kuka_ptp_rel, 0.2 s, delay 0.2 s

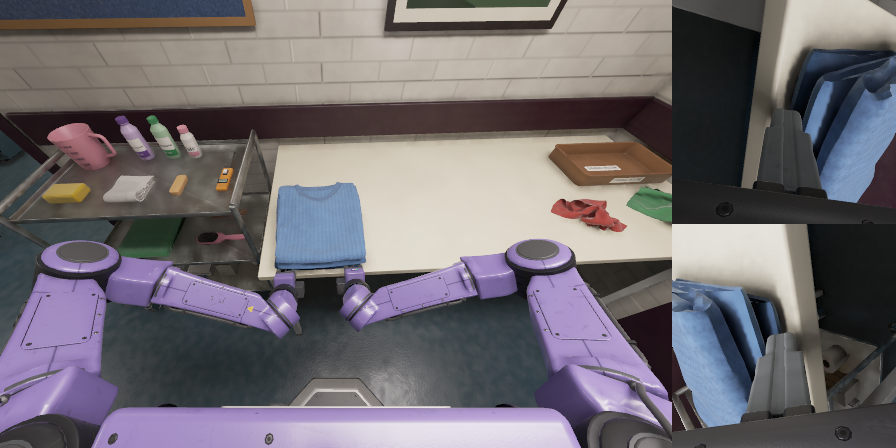R joints 74 28 63 117 -143 -95 49, 464 -43 23, 76 5 -64, -64 -4 -77, 0. L joints 80 40 54 125 -145 -96 57, 450 134 23, 77 5 -64, 64 4 77, 0. Torso joints 751. Base. Head 0 52. Camera 125 0 681, 62 0 -78, 0 -100 0

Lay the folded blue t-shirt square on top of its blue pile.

R: PTP_REL {A1 0.76, A2 -0.32, A3 -0.02, A4 -1.61, A5 0.06, A6 2.09, A7 -1.14}
L: PTP_REL {A1 0.67, A2 -0.45, A3 0.18, A4 -1.56, A5 0.21, A6 1.90, A7 -1.12}
